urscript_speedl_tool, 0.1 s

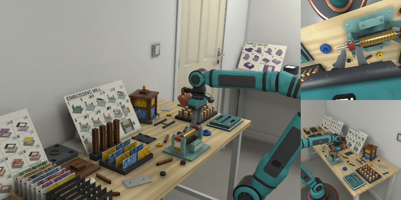R 247 626 1592, 0 100 0, -62 0 -79, 30. Base. Camera 756, 1 31 95, 100 -2 0

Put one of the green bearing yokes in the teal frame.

speedl(in_tool([-0.163, -0.106, 0.022, -0.01, -0.02, 1.30]), a=5)
rq_move(185)
set_base([0.000, 0.000, 0.00])
